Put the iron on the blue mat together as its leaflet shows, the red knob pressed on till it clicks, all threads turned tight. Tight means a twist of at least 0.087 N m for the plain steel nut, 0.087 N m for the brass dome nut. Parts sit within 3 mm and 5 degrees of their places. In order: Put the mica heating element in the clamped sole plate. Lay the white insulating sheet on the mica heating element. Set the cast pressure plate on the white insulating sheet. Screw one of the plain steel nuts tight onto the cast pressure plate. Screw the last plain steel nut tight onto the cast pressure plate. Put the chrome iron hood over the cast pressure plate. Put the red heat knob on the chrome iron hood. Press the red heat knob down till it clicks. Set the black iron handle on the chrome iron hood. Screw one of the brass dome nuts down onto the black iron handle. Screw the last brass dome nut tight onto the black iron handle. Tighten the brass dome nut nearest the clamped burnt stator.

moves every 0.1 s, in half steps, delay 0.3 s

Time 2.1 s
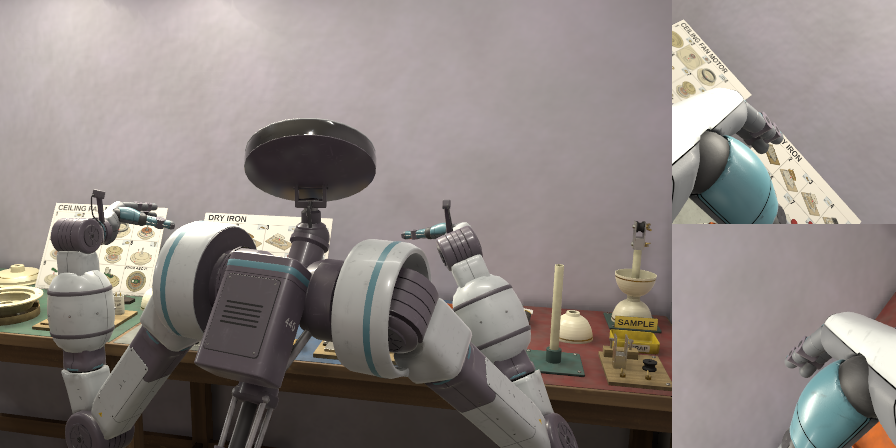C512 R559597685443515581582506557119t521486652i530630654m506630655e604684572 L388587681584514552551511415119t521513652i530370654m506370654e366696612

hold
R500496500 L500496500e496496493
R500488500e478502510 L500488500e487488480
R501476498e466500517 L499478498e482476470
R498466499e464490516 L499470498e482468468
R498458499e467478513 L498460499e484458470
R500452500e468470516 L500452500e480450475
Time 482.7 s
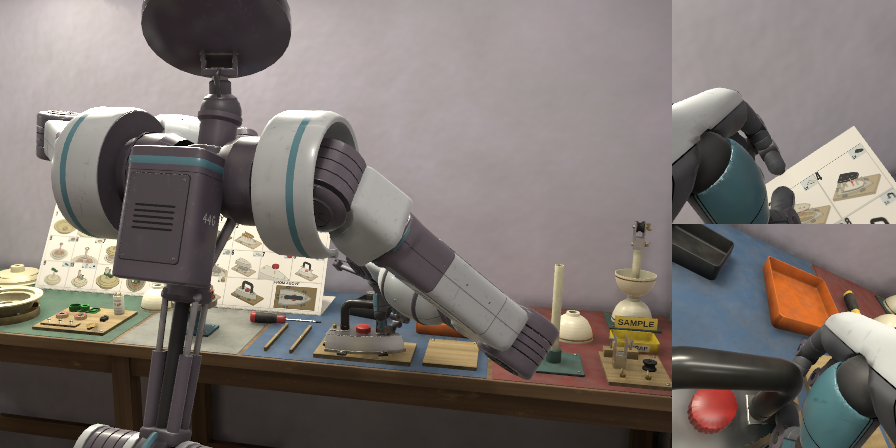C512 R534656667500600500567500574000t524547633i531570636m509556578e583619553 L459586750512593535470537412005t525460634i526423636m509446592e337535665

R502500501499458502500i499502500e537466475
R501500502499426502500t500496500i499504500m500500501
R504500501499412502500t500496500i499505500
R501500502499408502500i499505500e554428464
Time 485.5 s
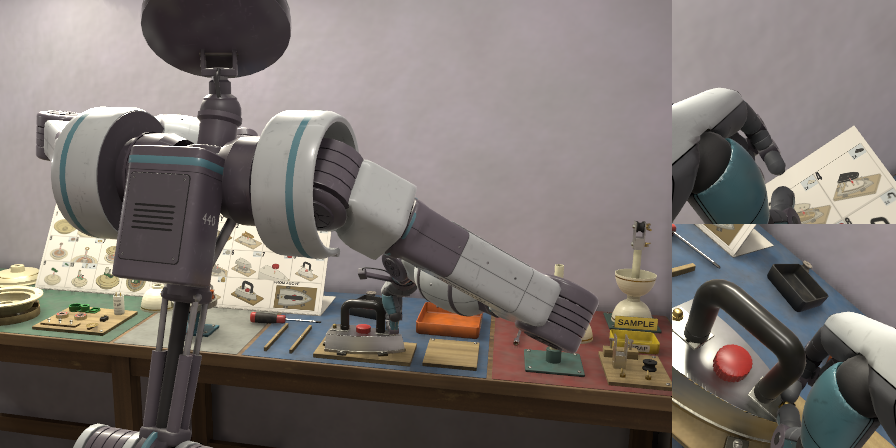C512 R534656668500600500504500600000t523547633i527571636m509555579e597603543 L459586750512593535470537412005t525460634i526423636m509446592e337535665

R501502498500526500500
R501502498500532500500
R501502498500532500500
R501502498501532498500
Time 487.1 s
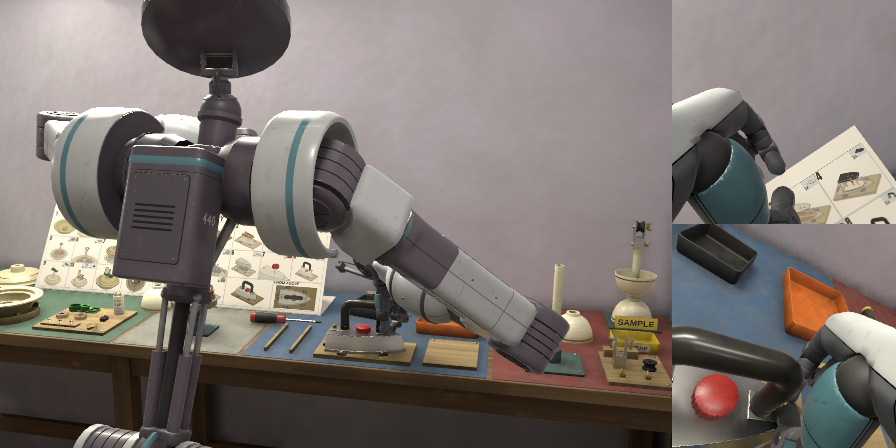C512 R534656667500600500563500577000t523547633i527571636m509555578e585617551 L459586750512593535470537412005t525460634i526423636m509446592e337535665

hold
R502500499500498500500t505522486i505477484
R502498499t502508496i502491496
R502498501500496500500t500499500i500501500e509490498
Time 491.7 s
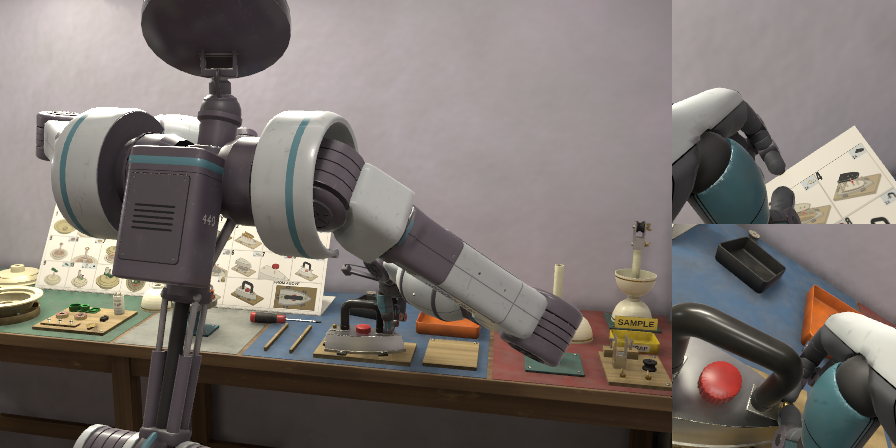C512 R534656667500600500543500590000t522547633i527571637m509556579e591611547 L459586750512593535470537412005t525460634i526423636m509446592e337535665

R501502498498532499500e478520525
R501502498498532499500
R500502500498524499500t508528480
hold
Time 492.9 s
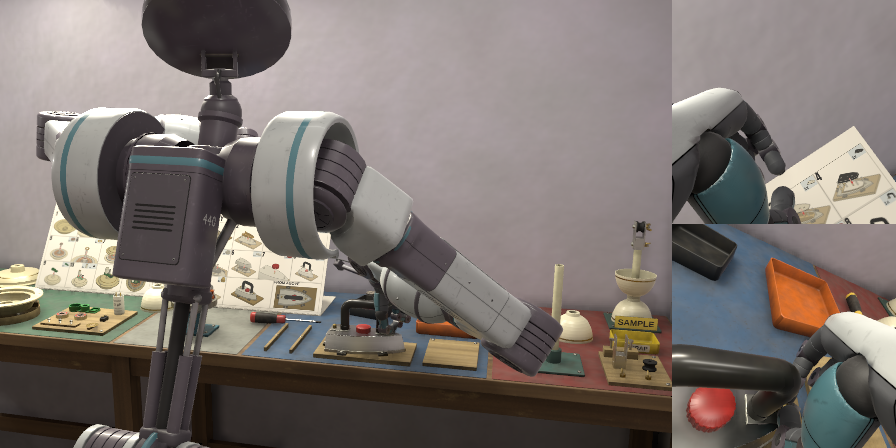C512 R534656667500600500561500579000t522546633i528571636m509556579e585617552 L459586750512593535470537412005t525460634i526423636m509446592e337535665

R502500501501410504500t500494500i499506500m500499502
R501500502501412504500t501496500i499505499m500499507
R501500502501418504500t503502500i500499499m500499514
R501500504501442504500t503507500i501494500e523456501
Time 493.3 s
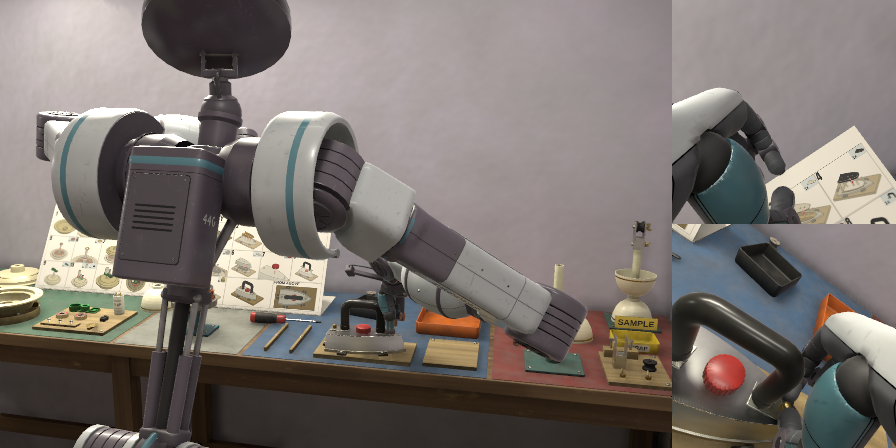C512 R534656667501600499510501599001t521543634i527573636m509556579e596605545 L459586750512593535470537412005t525460634i526423636m509446592e337535665

R501500502501472504500i501495500
R500502500t501505500i501495500
R498502499499502502500t500499499
R500502500500504500500t501507496i502491496m500500499
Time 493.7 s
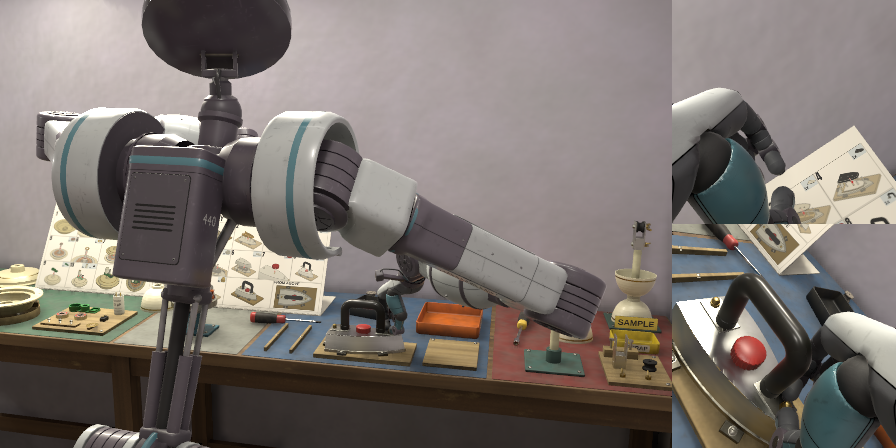C512 R534656668501600500468500595000t524546634i527572636m509555592e601596544 L459586750512593535470537412005t525460634i526423636m509446592e337535665

Rm500500497
Rt501505498i501494497m500500496
Rt500506497i500493496
hold
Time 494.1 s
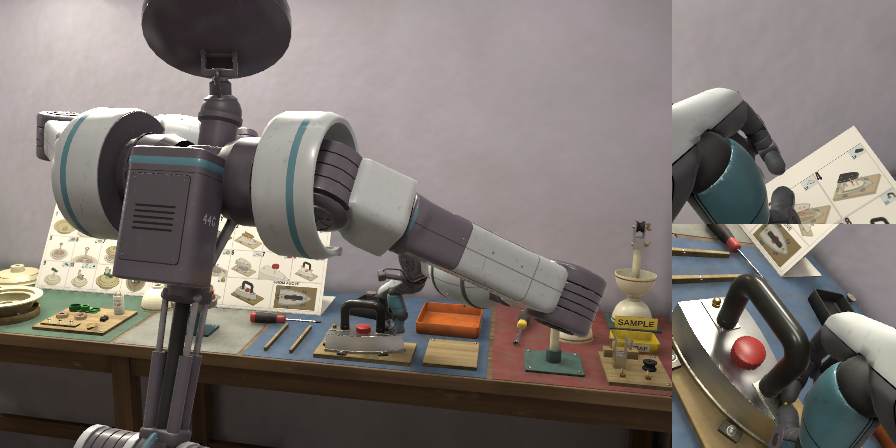C512 R534656668500600500469500595000t524546633i528571636m509555591e600596544 L459586750512593535470537412005t525460634i526423636m509446592e337535665

Rt501507497m500499499
Ri501492496
Rt501508496m500500499
Ri502491495m500500499
hold
Rt501510495i502490494m500500499
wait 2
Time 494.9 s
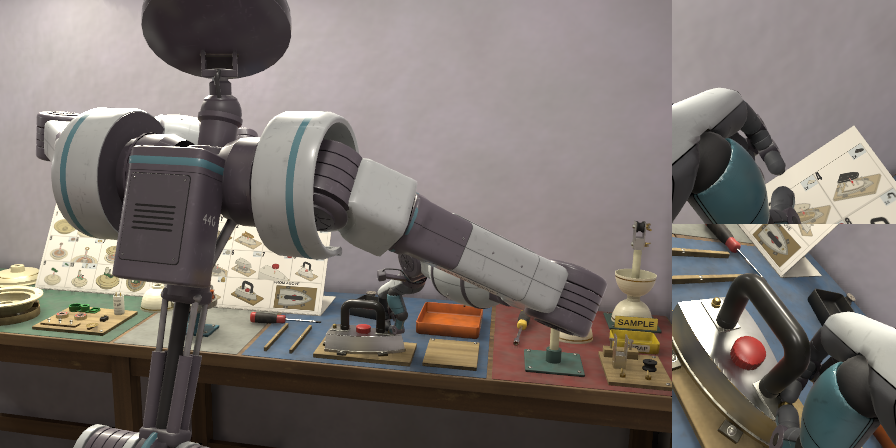C512 R534656668500600500469500595000t524546633i527571636m509554587e600596544 L459586750512593535470537412005t525460634i526423636m509446592e337535665

Rt502511495i503488494m500500499
hold
Rt502512494i502487493
hold
Rt501514493i501486492m500500499
hold
Rt502515492i503485491
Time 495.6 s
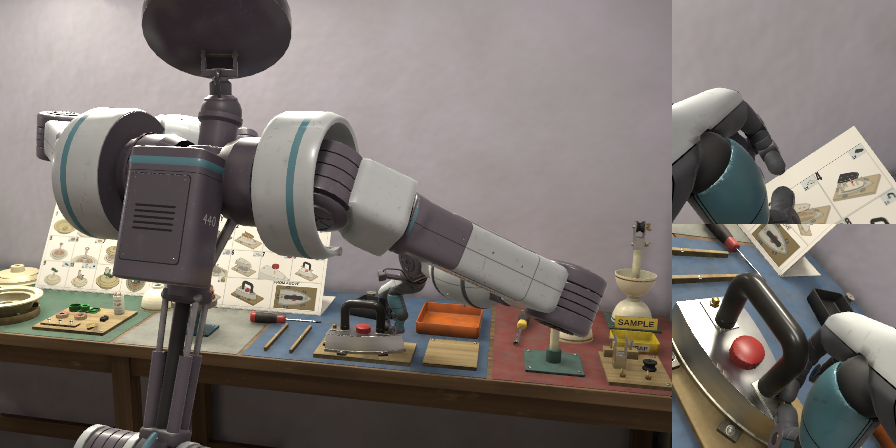C512 R534656668500600500469500595000t524546633i527571636m509554586e600596544 L459586750512593535470537412005t525460634i526423636m509446592e337535665

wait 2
Rt502516491i503484490m500500499
hold
Rt502517490i502482489
hold
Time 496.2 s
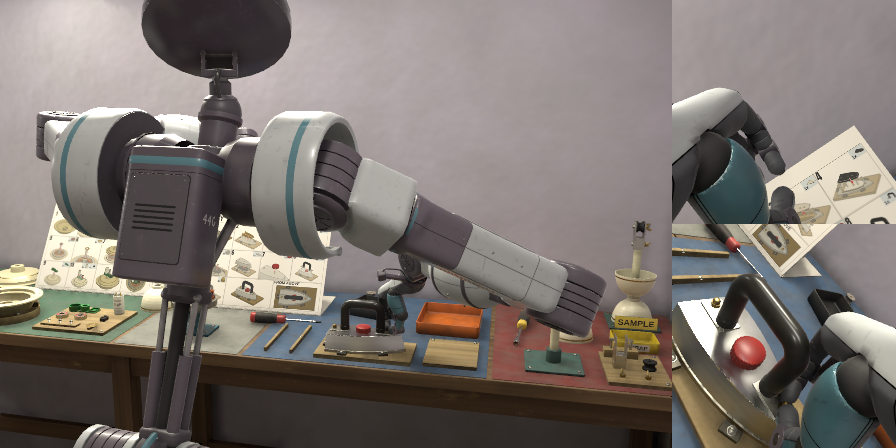C512 R535656668500600500469500595000t525546633i528571636m509554585e600596544 L459586750512593535470537412005t525460634i526423636m509446592e337535665

R491502495t503518490m500500499
Rt505518489i500481488
R497502497500508500500
R495502496500520500500t507519489i502480488m500500499
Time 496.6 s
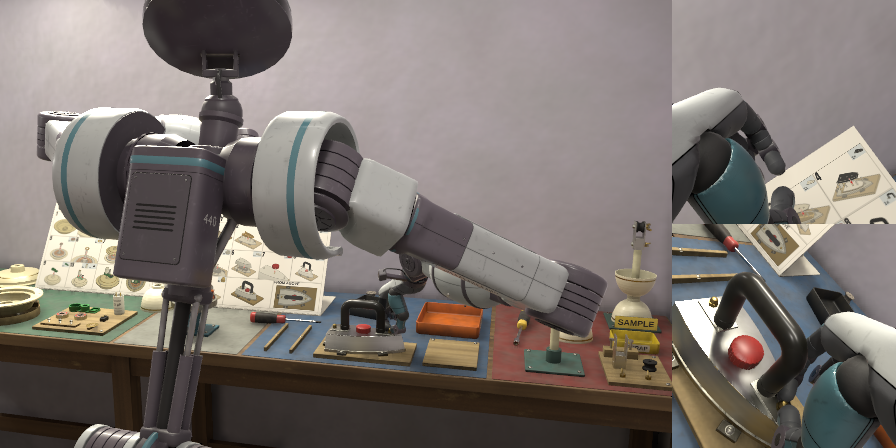C512 R535656668500600500469500595000t522547633i530571636m509554584e601596544 L459586750512593535470537412005t525460634i526423636m509446592e337535665

R495502496501528498500
R495502496501532498500t507520488i503480487
R497502497500532500500t508521487
R497502497500532500500
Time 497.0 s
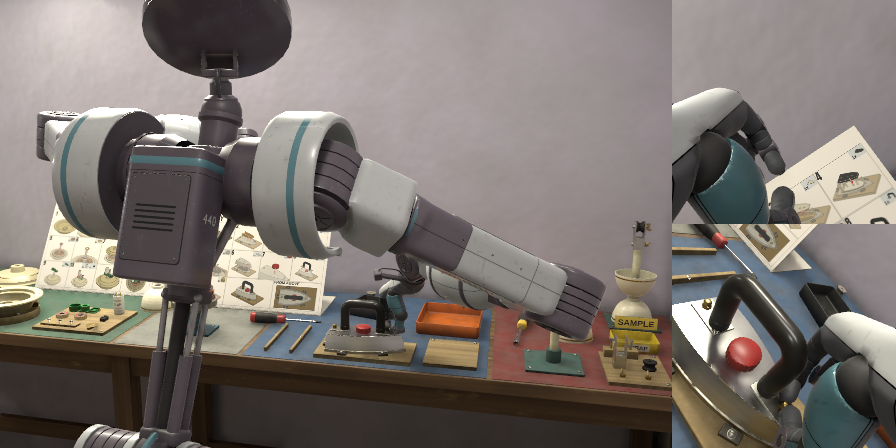C512 R535656668500600500485500599000t521547633i527570636m509554583e599599543 L460586750512593535470537412005t525460634i526423636m509446592e337535665

R495502496501522498500t509522486i504479486m500501499
R495500496501510498500
hold
Rt510523485i505478485m500500499
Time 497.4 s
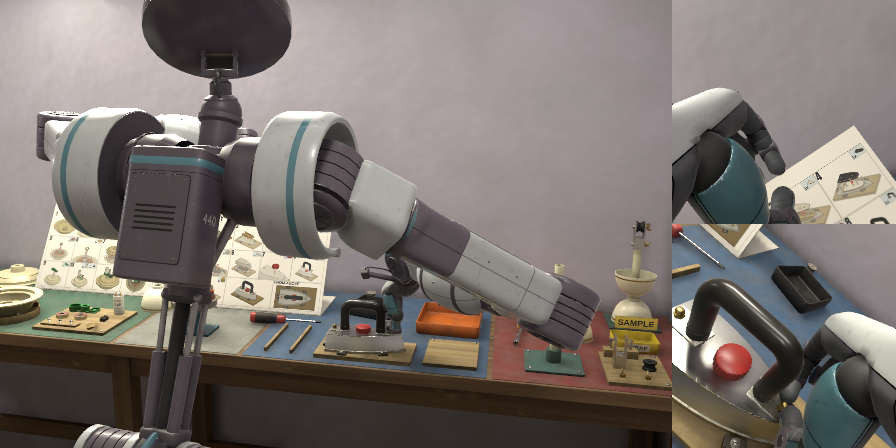C512 R535656668500600500503500600000t520547633i528570636m509555582e597603543 L459586750512593535470537412005t525460634i526423636m509446592e337535665

hold
R497502497500510500500t510524484i505477484
R495502496500522500500
R495502496500530500500
R493502496500532500500t510525483i506476483m500500499e484518512
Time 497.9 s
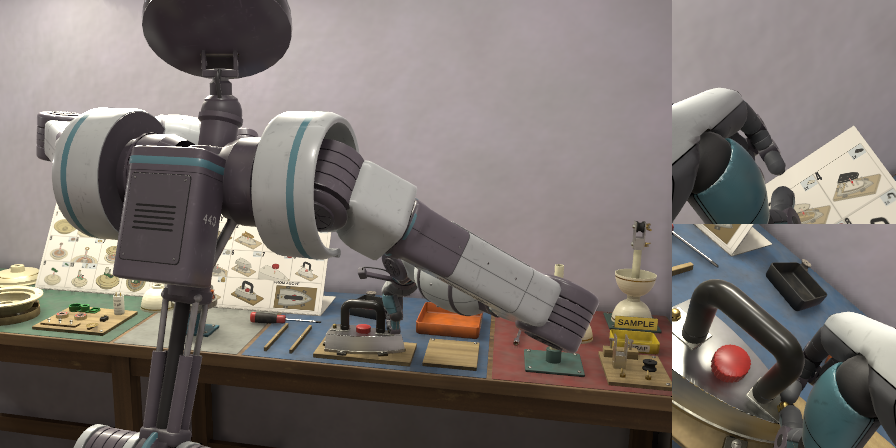C512 R535656668500600500505500600000t521547633i527570636m509555581e597604544 L460586750512593535470537412005t525460634i526423636m509446592e337535665

R493502496500532500500
R495502496501532498500t511526482i506475482
R492500498501522498500
R492500500498510499500t510527482i506474482m500500499
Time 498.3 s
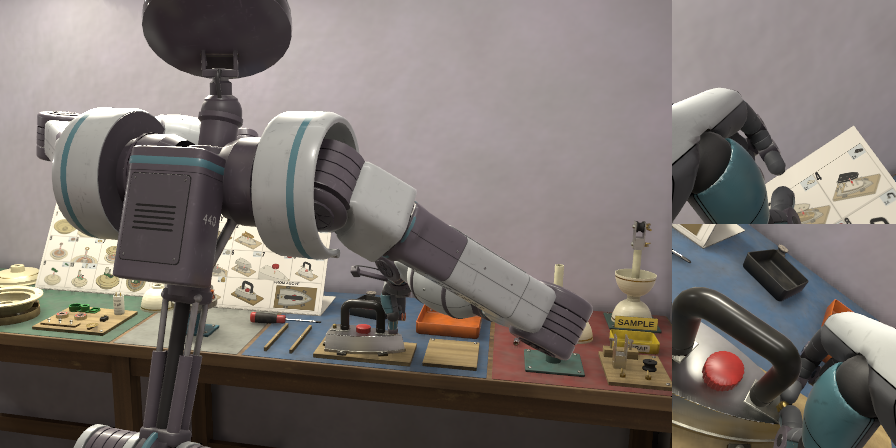C512 R535656667499600500529500596000t521547633i527570636m509555581e594608545 L460586750512593535470537412005t525460634i526423636m509446592e337535665

Rt511528481
hold
Rt511529480i506473481
R492502500501510498500
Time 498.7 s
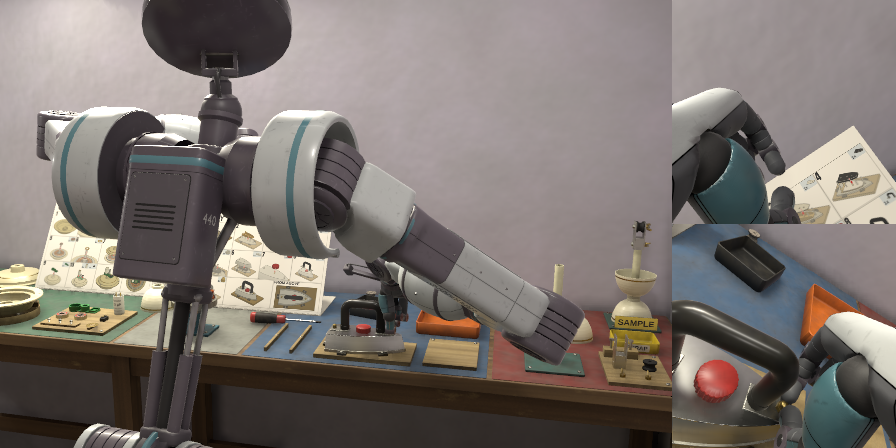C512 R535656667500600500538500592000t521547634i527570636m509555580e592610547 L460586750512593535470537412005t525460634i526423636m509446592e337535665

R492502500501522498500t512529479i507472480m500501499
R492502500500530500500
R492502500500532500500
R490502499500532500500
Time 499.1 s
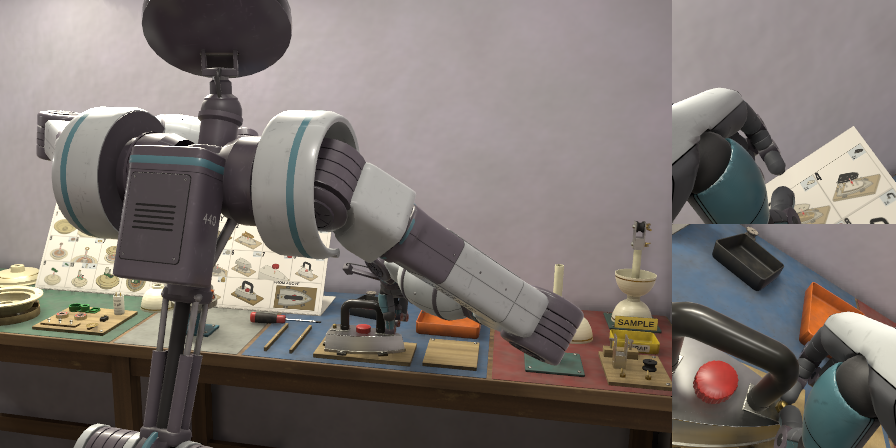C512 R535656667500600500545500589000t520547634i527570636m509555579e590612548 L460586750512593535470537412005t525460634i526423636m509446592e337535665

R490502499500532500500e476522526
R489502501501522498500
hold
R491502503498502499500
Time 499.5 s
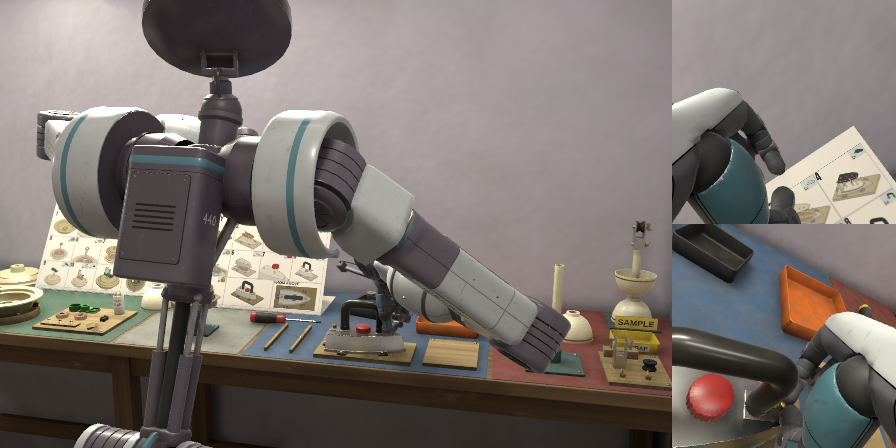C512 R535656666499600500563500578000t520548634i527570636m509556579e585617552 L460586750512593535470537412005t525460634i526423636m509446592e337535665

hold
Rt512527481i506476482
R491500503500498500500t506513493i503488493
R491498503500496500500t500499500i500499500
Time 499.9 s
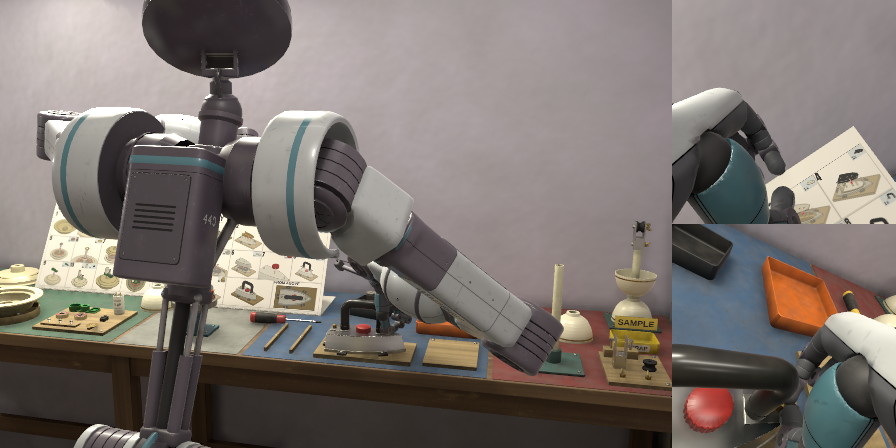C512 R535656666500600500568500573000t520548633i527569636m509556579e585617553 L460586750512593535470537412005t525460634i526423636m509446592e337535665

R491498503500494500500i500501500
R488498505500492500500
R493500504500468500500t501498500i500501500
R499500502500434500500t500497500i499501499
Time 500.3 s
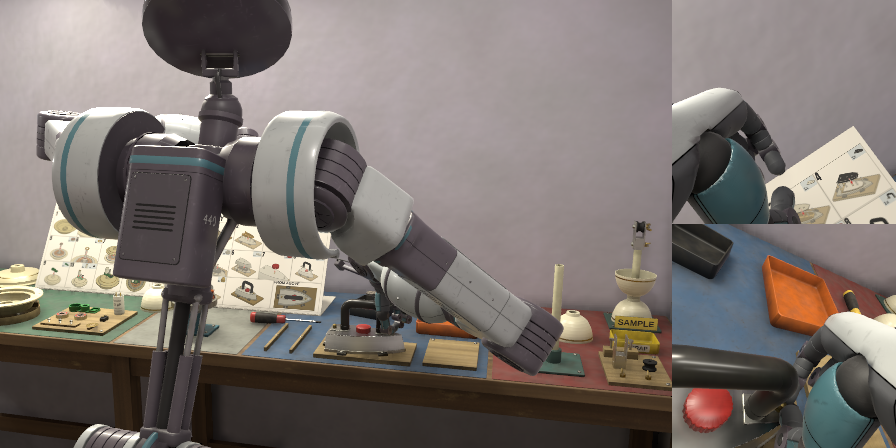C512 R535656666500600500567500574000t520548633i528570636m509556579e585617553 L460586750512593535470537412005t525460634i526423636m509446592e337535665

R504500499500414500500t501494500i499504499m500499502e560434451
R504500501501410502500t502494500i499505499m500499507
R503498503501412504500t503497500
R501500502501416504500i500501500m499500507
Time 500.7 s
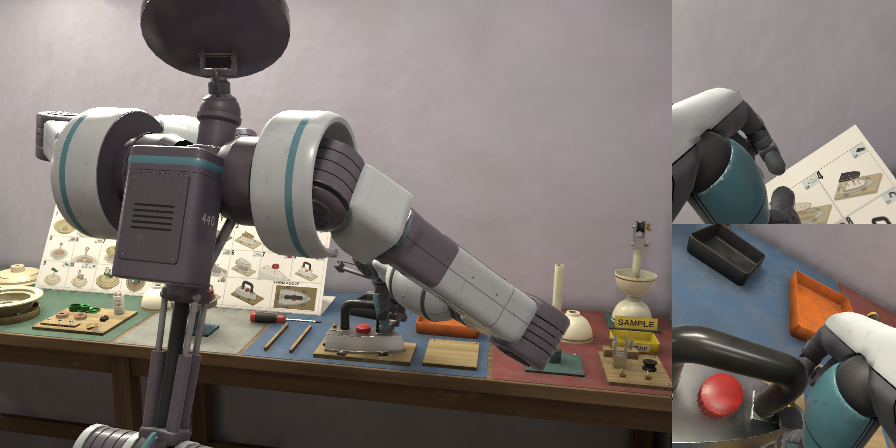C512 R533656667502600499531501595000t520544634i527573636m509556579e592609547 L459586750512593535470537412005t525460634i526423636m509446592e337535665

R501500504501434504500t502506500i500496500m499499509
R501500504501464504500t502507500i501495500
Rt501506500i501494500
Rt501499499i501494499
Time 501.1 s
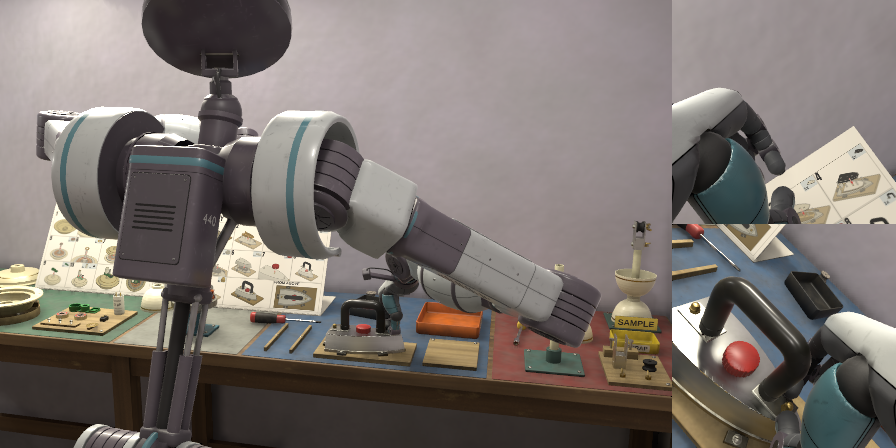C512 R534656668502600500477501597005t523541634i526577636m509555587e600598544 L459586750512593535470537412005t525460634i526423636m509446592e337535665

R501502498500502500500i501494499
Rt500498499i501493499
Ri501494499
Rt500504498i501495497m500501499
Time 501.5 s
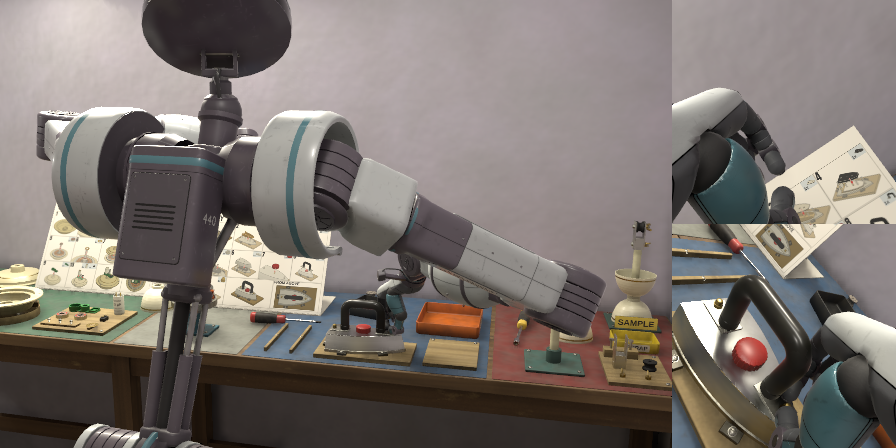C512 R534656668500600500468500595000t524544634i527573636m508554593e600597544 L460586750512593535470537412005t525460634i526423636m509446592e337535665

Rt502516492i503486490m500500497
Rt502514493i503487491m500499496
Rm500500496
Rt502514494i503486492m500500496
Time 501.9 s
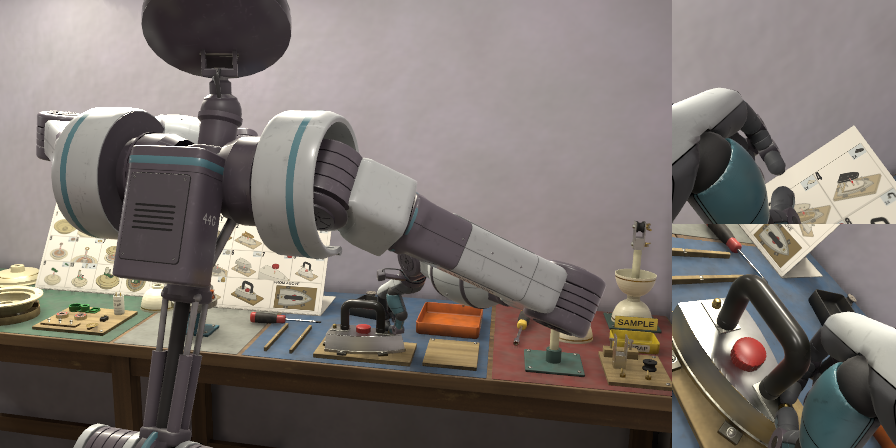C512 R534656668500600500468500595000t524544632i527570636m508554592e600597544 L459586750512593535470537412005t525460634i526423636m509446592e337535665

Ri501485491
Rt500515493i499484491m500500497
hold
Rt502516491m500501498
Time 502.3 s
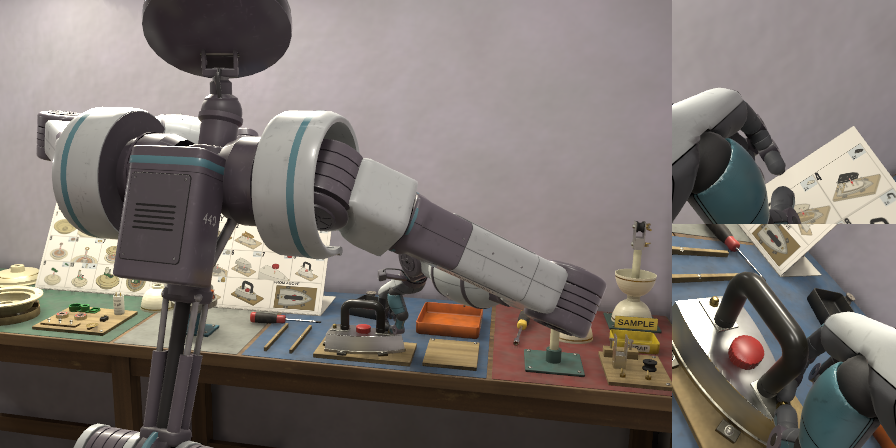C512 R535656669500600500469500595000t526545633i534569636m508554587e600597544 L460586750512593535470537412005t525460634i526423636m509446592e337535665

Rt504516491i500483489
hold
R495502496500506500500t505517490i502482488m500500499
R495502494500518500500
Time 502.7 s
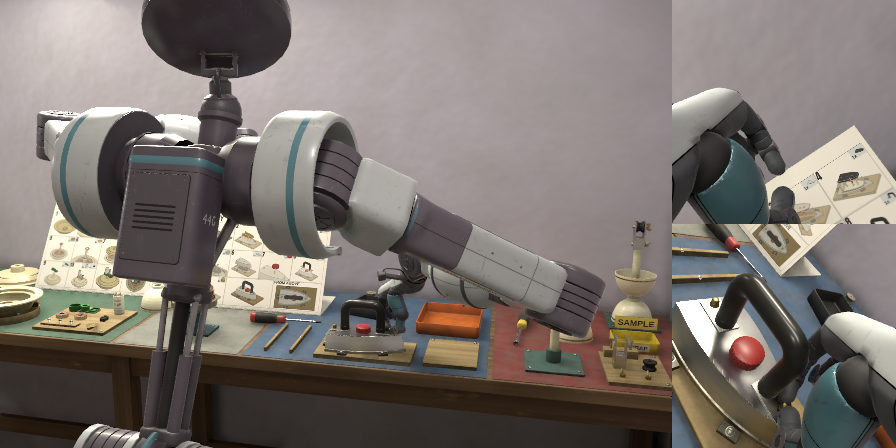C512 R534656668500600500469500595000t522545633i529570636m508555585e600597544 L459586750512593535470537412005t525460634i526423636m509446592e337535665

R495502494501528498500e495512496
R497502495501532498500t506518490i504481488m500500499
R497502495500532500500t506519489i504481487
R497502495500532500500
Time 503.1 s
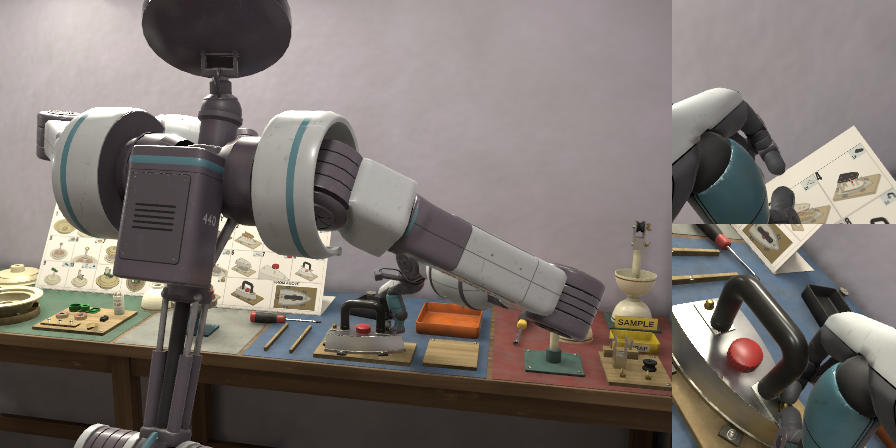C512 R534656668500600500483500599000t521546633i527569636m508555584e599598544 L459586750512593535470537412005t525460634i526423636m509446592e337535665

R495502494501526498500t507520488i504480486
hold
R497500497500504500500
Rt508521487i504478485m500500499
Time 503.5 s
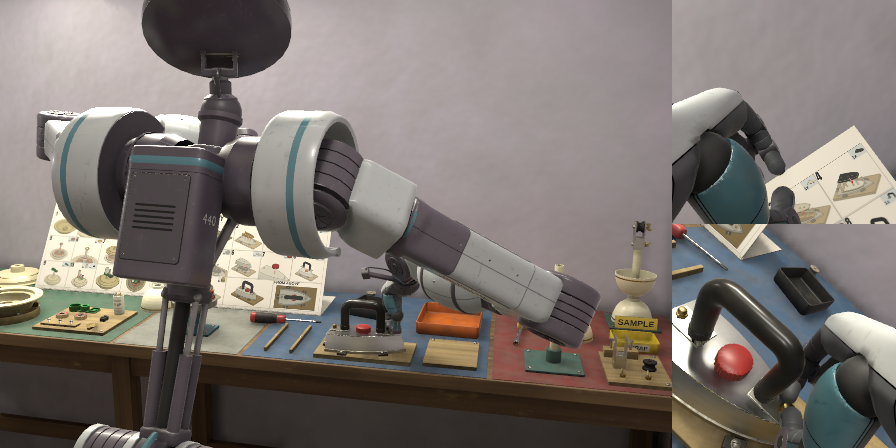C512 R534656668500600500502500600000t520546633i528569636m508555583e597602544 L459586750512593535470537412005t525460634i526423636m509446592e337535665

hold
R497502495500506500500
R497502495500518500500t508522486i504477484m500500499
R497502495499528498500
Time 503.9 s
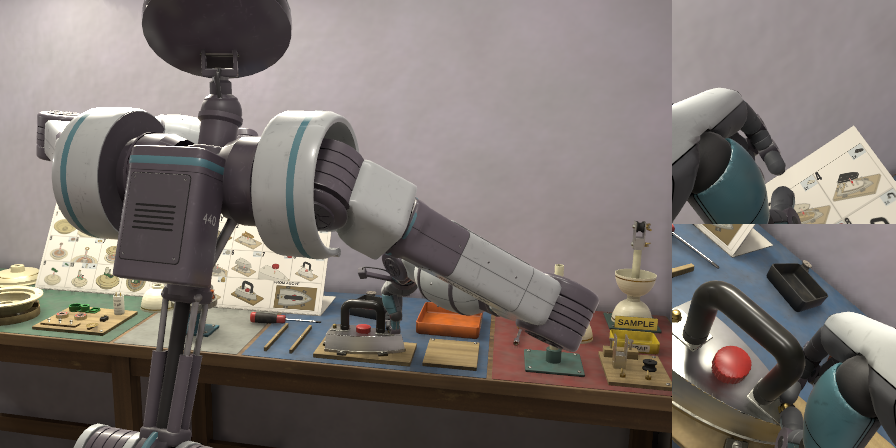C512 R534656668500600500504500600000t520546633i528569636m508555582e597603544 L459586750512593535470537412005t525460634i526423636m509446592e337535665

R495502494499532498500t509523485i505476483
R495502494500534500500
R496502493500534500500e484520512
R495500494501528498500t509525484i505475482m500501499
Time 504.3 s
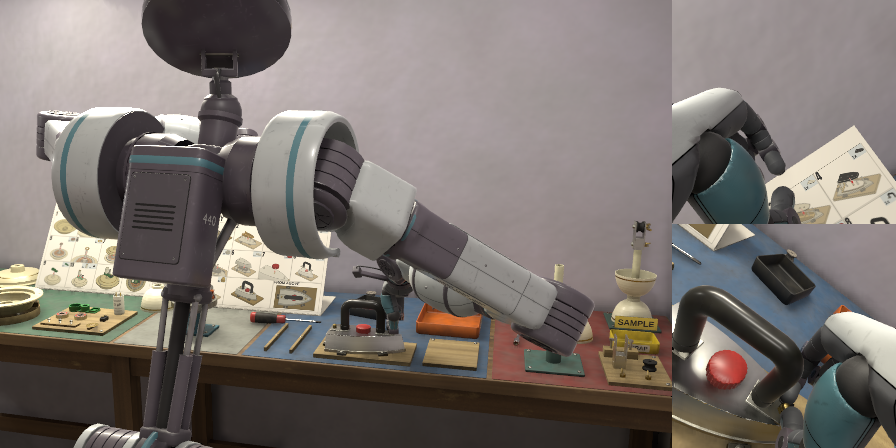C512 R534656668500600500523500597000t519546633i528569636m508555582e594607545 L459586750512593535470537412005t525460634i526423636m509446592e337535665

hold
Ri506474481
Rt510526483m501500499
hold
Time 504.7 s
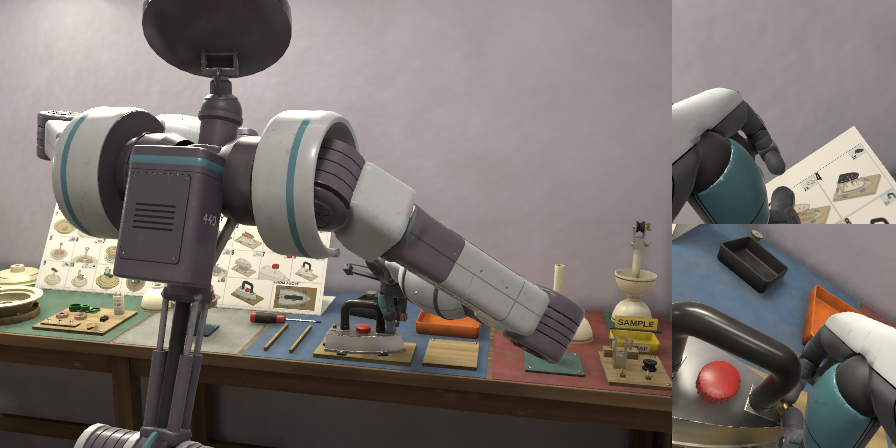C512 R535656667500600500538500593000t519547633i528570636m508556581e592610547 L460586750512593535470537412005t525460634i526423636m509446592e337535665

R495502496500508500500t510526482i506473479
R495502494500520500500
R495502494500528500500t510527481i506472478m500500499
R493502496500532500500
R493502496500532500500
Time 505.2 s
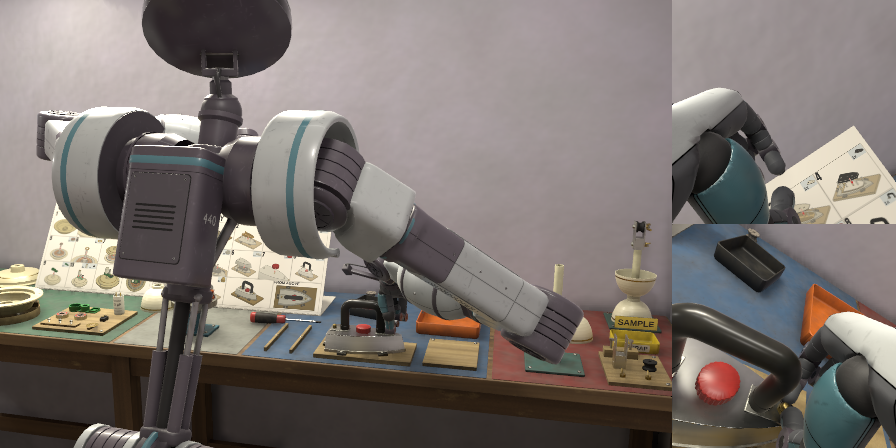C512 R535656667500600500544500590000t519547633i527570636m509556580e591611548 L460586750512593535470537412005t525460634i526423636m509446592e337535665

R493502496501532498500
R493502496499526498500
R495502496498514499500
hold
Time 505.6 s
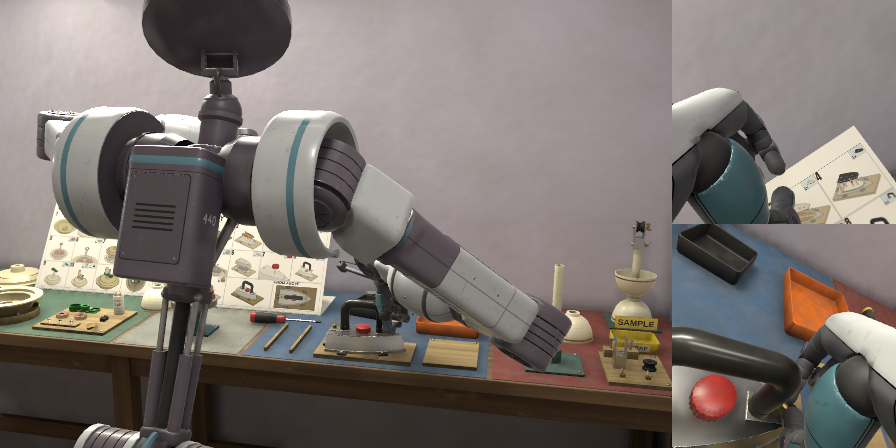C512 R535656667499600500561500579000t518547633i528569636m509556579e586616552 L460586750512593535470537412005t525460634i526423636m509446592e337535665

hold
hold
R498500499
Rt512527481
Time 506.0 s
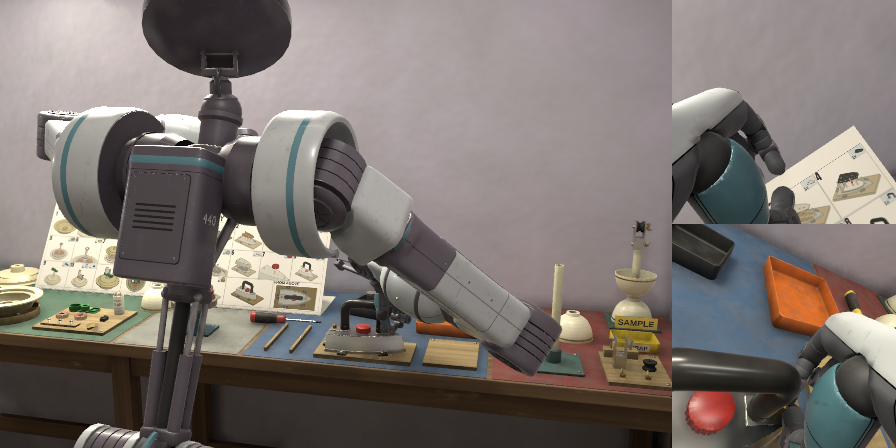C512 R535656667500600500568500573000t518547633i528569635m509556579e584618553 L460586750512593535470537412005t525460634i526423636m509446592e337535665

hold
R494498500
Rt511526483i505475481
R492498500t506513493i503487492
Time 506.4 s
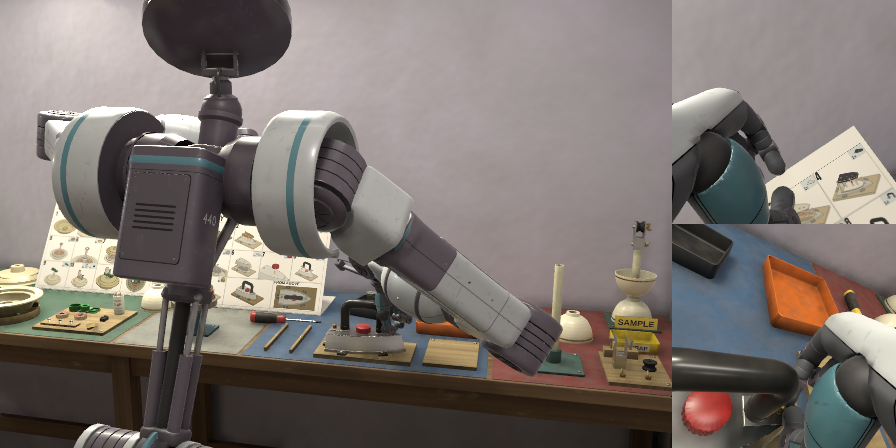C512 R535657667500600499568501573000t518548632i528567635m509556579e584617553 L460586750512593535470537412005t525460634i526423636m509446592e337535665

R488498499t500499500i500499500
Ri500501500
Rt500498500
R492500500t500498500i500500499
Rt500497500i501500499
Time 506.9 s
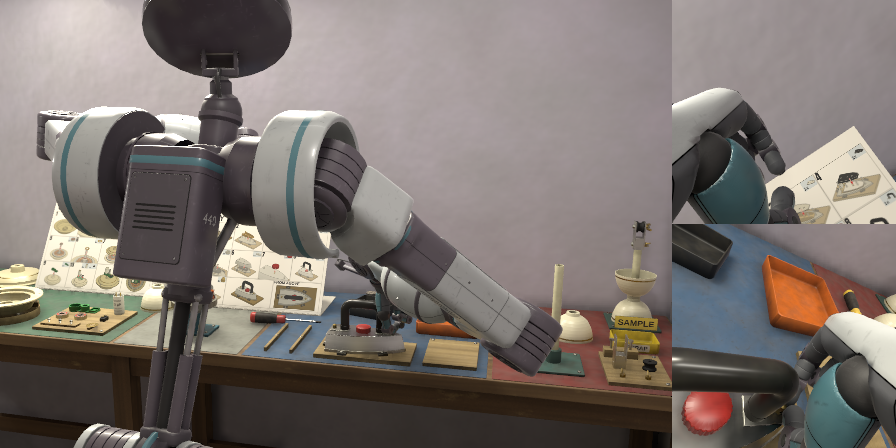C512 R535656667500600500568500573000t518549632i527568636m509556579e584618553 L460586750512593535470537412005t525460634i526423636m509446592e337535665

Rt501494500i501503498m500500501
Rt504493501i500506499m500499507
Rt505495501i499506499m500498509
Rm499498509
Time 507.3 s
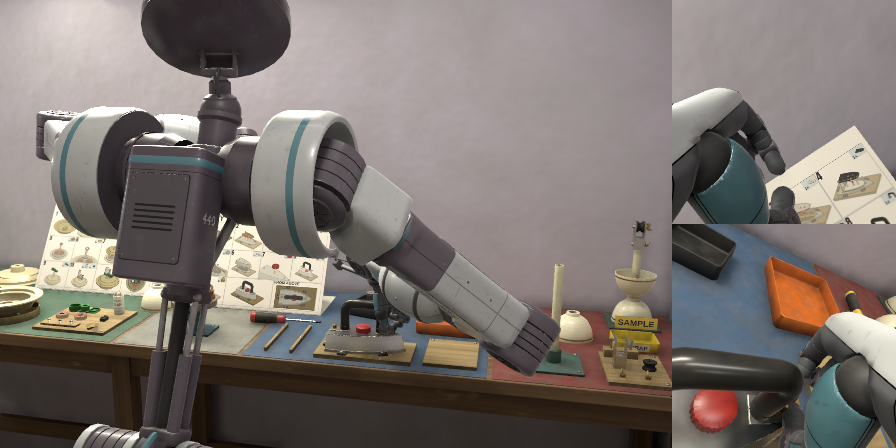C512 R534656667500600500568501574000t518546632i527572636m509556579e584618553 L459586750512593535470537412005t525460634i526423636m509446592e337535665

Ri499501500m499500507
Rt502500500i500499501
Rm500501503
R500498500
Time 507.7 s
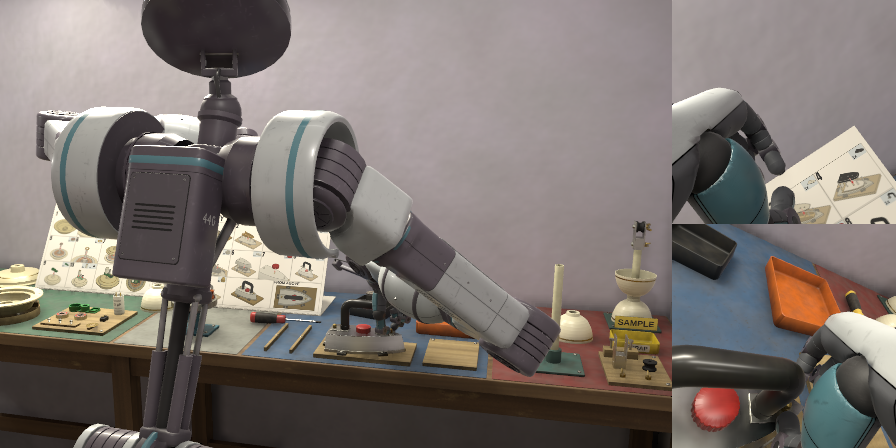C512 R534656667500600500568500574006t523540633i527578635m509553589e584618553 L459586750512593535470537412005t525460634i526423636m509446592e337535665

R504488499500496500500
R509474498500488500500m500500501
R518460497500480500500
R527450493500472500500
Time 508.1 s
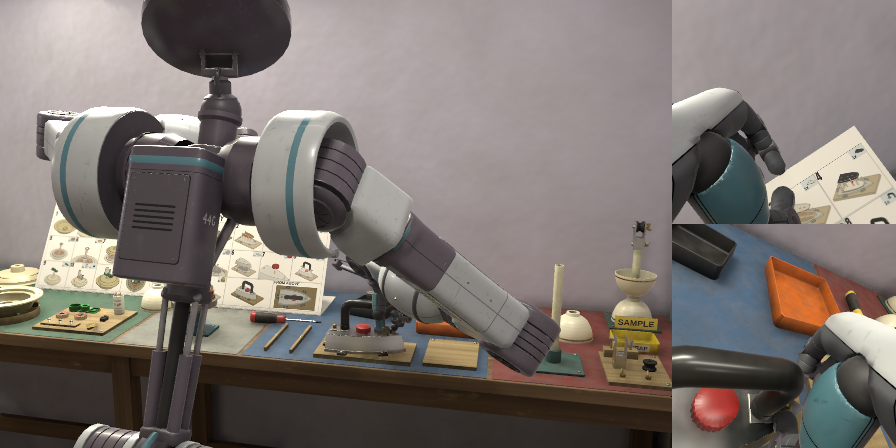C512 R534655666500600500567500574005t524540633i527577636m509554592e584617553 L459586750512593535470537412005t525460634i526423636m509446592e337535665

R531452493500472500500
R527462493501478502500
R516476496501486502500
Re512484493
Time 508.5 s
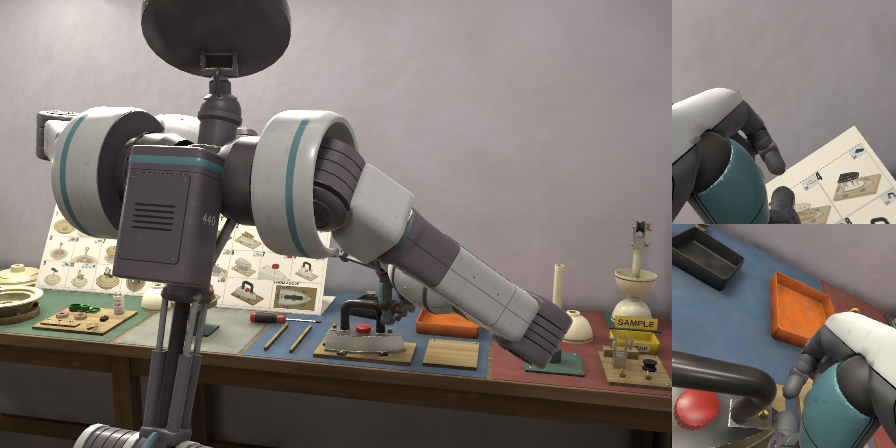C512 R538647666501600500554500584005t524540633i527577636m509554593e591610549 L459586750512593535470537412005t525460634i526423636m509446592e337535665

R500500500
hold
hold
hold
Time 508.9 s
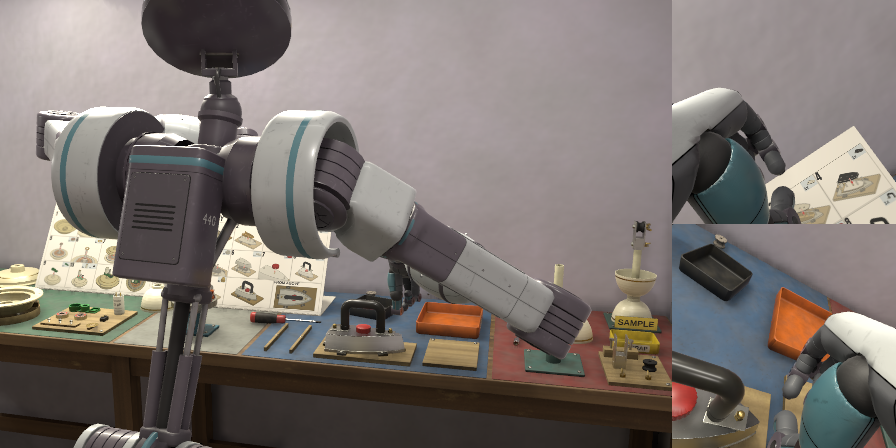C512 R541643665500600500547500588005t524540633i527577636m509554593e595606546 L459586750512593535470537412005t525460634i526423636m509446592e337535665

hold
R501500498
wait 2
R502498501500498500500
R504488501500490500500t500496500i499504500
R508474500500482500500t500492500i499507500
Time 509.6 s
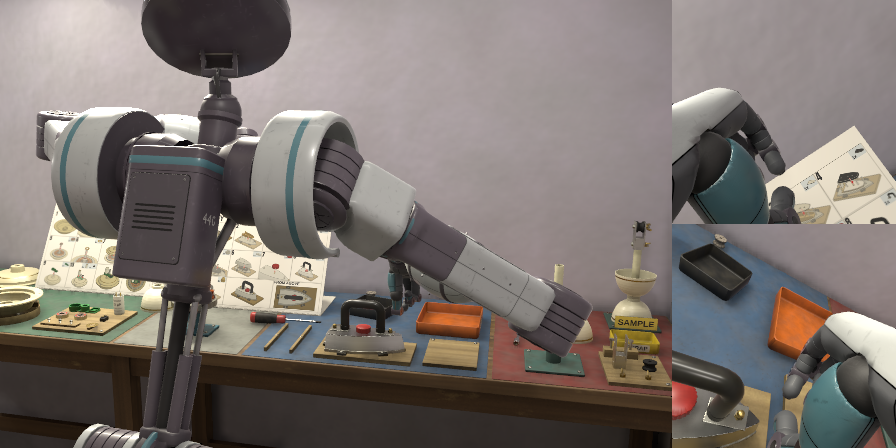C512 R541643665500600500547500588005t524540633i527577636m509554593e595606546 L459586750512593535470537412005t525460634i526423636m509446592e337535665

R512460501500476500500t500489502i498510500
R514454502500472500500t500491500i499509499
R514452502500470500500
R513454504499470502500i500502500
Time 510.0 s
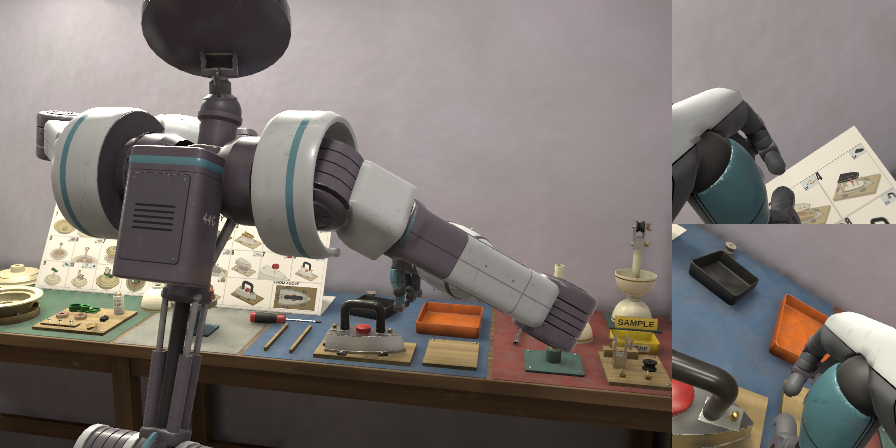C512 R543636665500600500533500594018t524531634i525585636m509554593e598601544 L459586750512593535470537412005t525460634i526423636m509446592e337535665

R513454504499470502500
R512456501499470502500
R512460501500474500500
R510468501499480502500
